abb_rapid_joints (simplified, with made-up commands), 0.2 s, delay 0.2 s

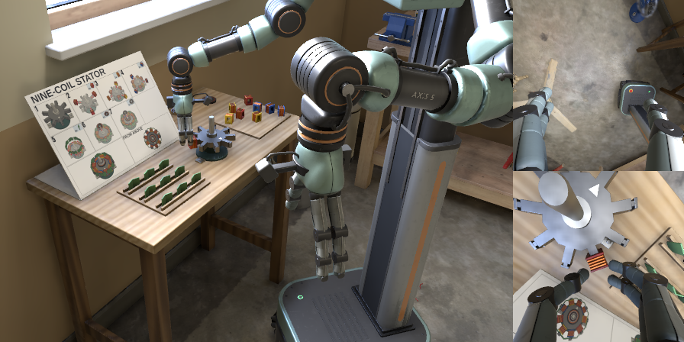R joints 21 7 51 10 -74 -88, 501 -291 72, -3 5 -100, 13 99 4, 26, tips 0 -22 145, 12 22 147, -12 20 146. L joints 18 55 85 54 -105 86, 464 547 376, 0 0 -100, 0 -100 0, 126, tips 0 75 145, 12 -74 147, -12 -74 147. Torso joints 945. Base. Camera 711 1052 835, -26 -80 -54, -96 29 4
T_ROB_R: MoveAbsJ [21.2,6.9,51.3,9.5,-74.4,-88.1], v10, fine, tool0;
T_ROB_R: g_MoveTo 26.3;
T_ROB_R: Set_thumb [0.0,-22.0,145.1];
T_ROB_R: Set_index [11.5,22.4,146.5];
T_ROB_R: Set_middle [-11.5,20.4,145.9];
T_ROB_L: MoveAbsJ [17.8,54.8,85.0,53.7,-104.9,85.8], v10, fine, tool0;
T_ROB_L: g_MoveTo 126.1;
T_ROB_L: Set_thumb [0.0,75.1,145.4];
T_ROB_L: Set_index [11.5,-74.1,146.5];
T_ROB_L: Set_middle [-11.5,-74.1,146.5];
Set_torso [945.0];
Set_base [0.0,0.0,0.0];

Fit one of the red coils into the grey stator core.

T_ROB_R: MoveAbsJ [21.6,5.7,51.1,6.1,-73.2,-83.9], v80, fine, tool0;
T_ROB_R: g_MoveTo 17.3;
T_ROB_R: Set_thumb [0.0,-17.9,145.1];
T_ROB_R: Set_index [11.5,17.4,146.5];
T_ROB_R: Set_middle [-11.5,17.2,146.7];
T_ROB_L: MoveAbsJ [17.7,54.9,85.1,53.8,-104.8,85.9], v10, fine, tool0;
Set_base [0.0,0.1,0.0];
